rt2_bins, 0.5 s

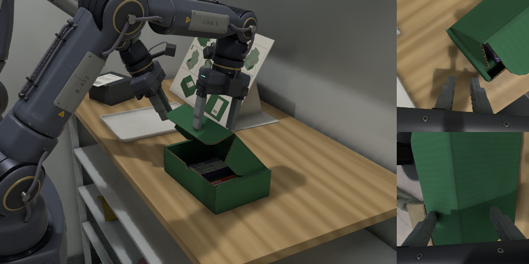R 518 -127 971, -23 -2 -97, 97 7 -23, 82. L 478 50 942, 39 -17 -91, -62 -77 -12, 23. Base. Camera 17 -1002 1411, 42 80 -42, 89 -46 0

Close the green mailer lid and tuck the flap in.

0 120 128 115 128 127 128 66 143 129 112 144 152 65 173 128 128 128
